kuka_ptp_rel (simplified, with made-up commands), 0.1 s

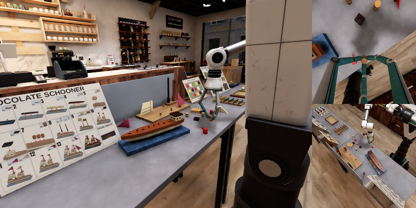R joints 45 93 -67 125 -102 71 12, 298 -376 75, 0 0 -100, -92 -38 0, 16, tips 0 -14 198, 13 7 199, -12 7 199. Torso joints 385. Base. Camera -15 354 386, 66 -69 -30, -73 -68 -3

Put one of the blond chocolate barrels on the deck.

PTP_REL {A1 1.89, A2 -3.36, A3 1.34, A4 0.04, A5 0.37, A6 3.94, A7 0.44}
GRIP(0.9)
